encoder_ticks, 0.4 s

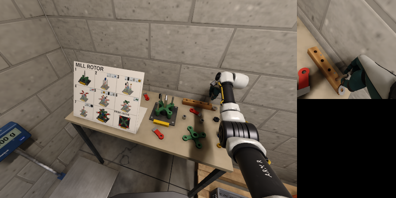R joints 58 23 46 22 -69 -16, 666 -456 104, 0 -1 -100, 100 -2 0, 6, tips 15 31 124, 16 61 126, 7 43 74, -10 40 66, -21 39 60. Torso joints 364. Base. Camera 91 -8 622, 74 -3 -67, -4 -100 0
2713,2313,2570,2300,1266,1864,6,15,31,124,16,61,126,7,43,74,-10,40,66,-21,39,60,364,0,0,2048

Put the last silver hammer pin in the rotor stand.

2713,2313,2571,2300,1266,1865,0,15,36,124,17,53,126,7,43,74,-10,40,66,-21,39,60,364,0,0,2048
